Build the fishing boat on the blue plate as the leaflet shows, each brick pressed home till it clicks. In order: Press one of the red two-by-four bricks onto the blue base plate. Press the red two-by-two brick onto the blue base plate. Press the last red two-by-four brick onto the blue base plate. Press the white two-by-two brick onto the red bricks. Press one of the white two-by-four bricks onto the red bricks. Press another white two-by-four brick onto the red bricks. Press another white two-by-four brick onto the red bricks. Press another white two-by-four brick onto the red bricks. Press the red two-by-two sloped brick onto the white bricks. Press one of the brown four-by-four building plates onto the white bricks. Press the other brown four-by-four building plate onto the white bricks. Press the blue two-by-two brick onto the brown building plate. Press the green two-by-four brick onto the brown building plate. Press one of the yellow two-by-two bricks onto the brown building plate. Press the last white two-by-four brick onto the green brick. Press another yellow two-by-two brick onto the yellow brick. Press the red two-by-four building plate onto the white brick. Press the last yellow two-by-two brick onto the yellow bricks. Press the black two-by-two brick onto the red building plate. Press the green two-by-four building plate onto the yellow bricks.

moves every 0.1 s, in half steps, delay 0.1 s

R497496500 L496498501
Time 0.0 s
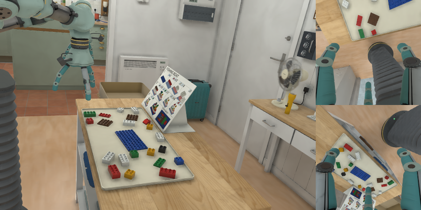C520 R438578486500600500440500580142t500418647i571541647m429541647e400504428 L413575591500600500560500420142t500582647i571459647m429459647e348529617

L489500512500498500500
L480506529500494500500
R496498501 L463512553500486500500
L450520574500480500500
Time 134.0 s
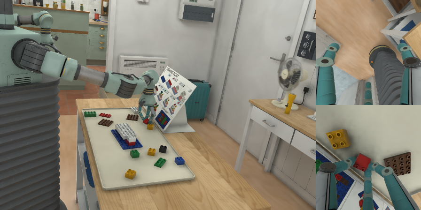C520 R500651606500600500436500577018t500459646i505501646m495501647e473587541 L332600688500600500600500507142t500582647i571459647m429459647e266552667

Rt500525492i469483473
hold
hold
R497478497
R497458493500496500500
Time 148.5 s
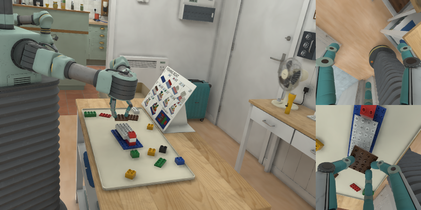C520 R466629557500600500403500475034t500455646i513508646m488508646e476571489 L332600688500600500600500507142t500582647i571459647m429459647e266552667

R549504434500470500500
R538506446500476500500
R525510464500484497500
R515512477500490497500
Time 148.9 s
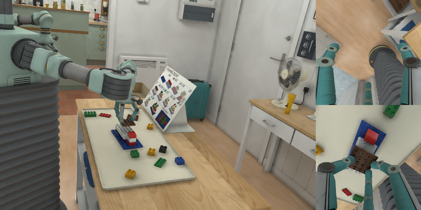C520 R475630546500600500409500459034t500455646i513508646m488508646e472567476 L332600688500600500600500507142t500582647i571459647m429459647e266552667

R505514491
R502512496500498500500
R499508498
hold
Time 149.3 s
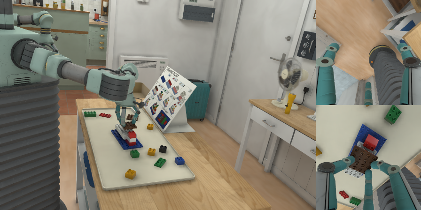C520 R476632544501600500410501456034t500455646i513508646m488508646e471567474 L332600688500600500600500507142t500582647i571459647m429459647e266552667

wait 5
R497498500
hold
hold
hold
R500502500
R502508499498500501500
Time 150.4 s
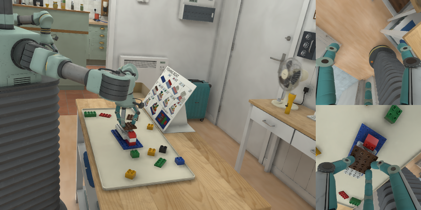C520 R476633544501600500410501456034t500455646i513508646m488508646e471567474 L332600688500600500600500507142t500582647i571459647m429459647e266552667

R502516499
R500518497
R502518496
R502516493
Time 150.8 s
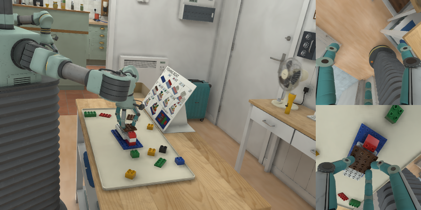C520 R476636544500600499410500456034t500455646i513508646m488508646e471568475 L332600688500600500600500507142t500582647i571459647m429459647e266552667

R501512494
R500510497
R499508498
R500508500
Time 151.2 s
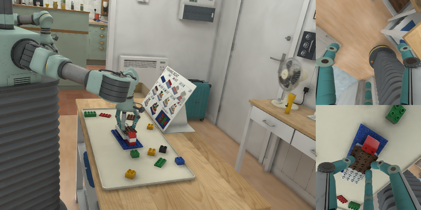C520 R477638544500600499410500456034t500455646i513508646m488508646e471569474 L332600688500600500600500507142t500582647i571459647m429459647e266552667

hold
R499502498
hold
hold
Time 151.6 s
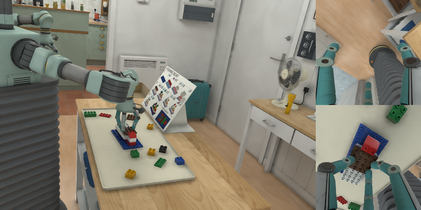C520 R477639544500600500410500456034t500455647i513508646m488508646e471569474 L332600688500600500600500507142t500582647i571459647m429459647e266552667

hold
R499508498t500516496i483490489m518489488
R497514497500500503500t500515497i484491491m516490490
R499520496t500513498i486492492m515491491
R498526494498500504500m514491492
R498534494497500505500t500512498i487493493m513492492
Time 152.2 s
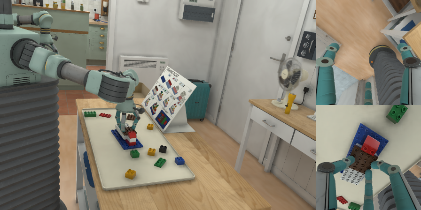C520 R477639544500600500410500457034t500455646i514508646m488508646e471569474 L332600688500600500600500507142t500582647i571459647m429459647e266552667

R497540493496500508500
R497544493t500512498i488493494m512492493
R495548491495500509500t500511499
Ri488494494
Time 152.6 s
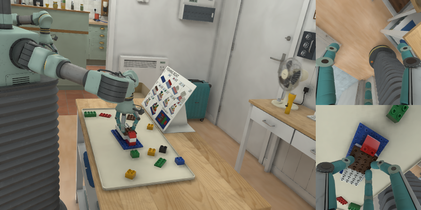C520 R477640543500600500410500457034t500454646i514507645m488507645e471570474 L332600688500600500600500507142t500582647i571459647m429459647e266552667

Rm511493494
Ri488495495
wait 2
R501518494498498504500
R502498499500498500500
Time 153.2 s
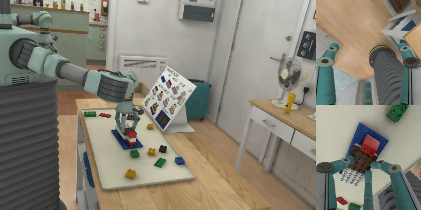C520 R476640543500600500410500457034t500453646i514506644m488507644e471570474 L332600688500600500600500507142t500582647i571459647m429459647e267552667

R503494500
R503494500500500500500
hold
hold
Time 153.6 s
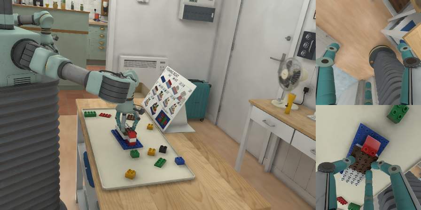C520 R477640544500600500410500456034t500456646i513509645m488509646e471570474 L333600688500600500600500507142t500582647i571459647m429459647e266552667

hold
hold
Rt500508499i493496496m507495496
Rt500499500i511506502m489505502
Rt500488500i530517502m468518502
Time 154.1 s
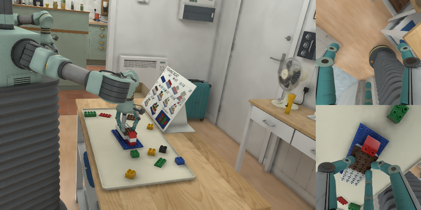C520 R477640544500600500410500456034t500455647i513508646m488508646e471570474 L332600688500600500600500507142t500582647i571459647m429459647e266552667

Rt500485500i537521502m461522501
Rt500484500i530517499m468518499
Rt500493500i516509498m484509498
Rt500498500
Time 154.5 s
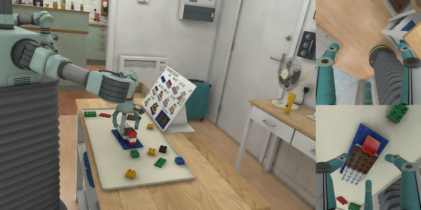C520 R477639544500600500410500457099t500440647i548528647m452528647e471569474 L332600688500600500600500507142t500582647i571459647m429459647e266552667

Rt500501500
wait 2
R497496500
R497494500
R497490500
R499490498
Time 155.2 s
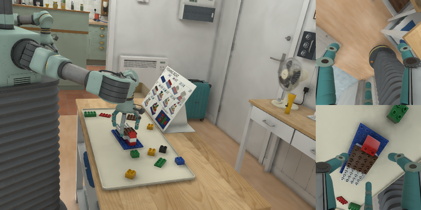C520 R477639544500600500410500457104t500440647i552530647m449530647e471569474 L332600688500600500600500507142t500582647i571459647m429459647e266552667

R498486507500502500500
R499480524500504500500
R498478551500510500500
R498482579500516500500
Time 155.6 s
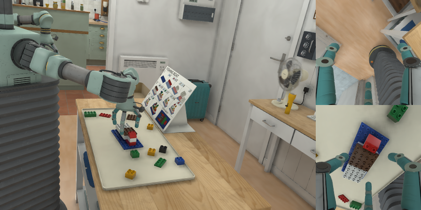C520 R477637546500600500409500458104t500440647i552530647m449530647e471569475 L332600688500600500600500507142t500582647i571459647m429459647e266552667

R499488607500522500500e536518607
R497492626500526500500
R499494638500526500500
R497496642500528500500
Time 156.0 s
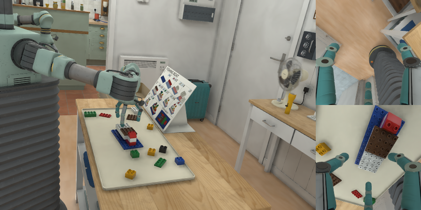C520 R477635563500600500405500469104t500440647i552530647m449530647e476572490 L332600688500600500600500507142t500582647i571459647m429459647e266552667

R497500642502528499500
R495502643502528499500
R496506640502528499500
R496510640502528499500
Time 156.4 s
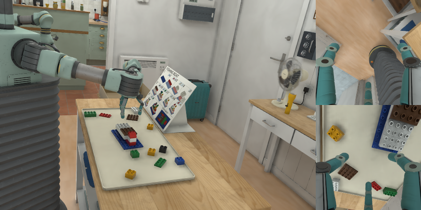C520 R477636588500600500401500485104t500440647i552530647m449530647e479576514 L332600688500600500600500507142t500582647i571459647m429459647e266552667

R496516632502526499500
R498526615502524499500
R499534584500518500500
R498540548
